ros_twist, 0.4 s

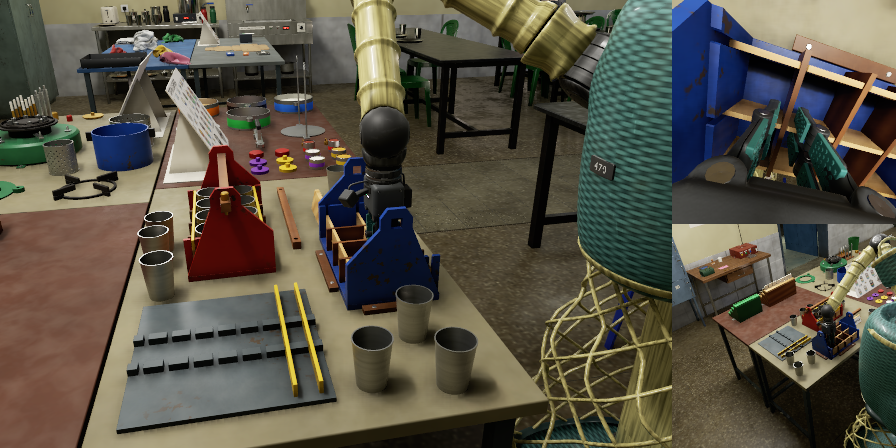R 548 -108 864, -1 0 -100, -1 -100 0, 22. Base. Camera 808 785 1337, -17 -90 -41, -98 20 -1

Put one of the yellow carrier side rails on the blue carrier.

twist: {linear: {x: 0.000, y: -0.001, z: 0.117}, angular: {x: 0.00, y: 0.00, z: 0.09}}
gripper: {position: 0.022}
cmd_vel: {linear: {x: 0.000, y: 0.000}, angular: {z: 0.000}}
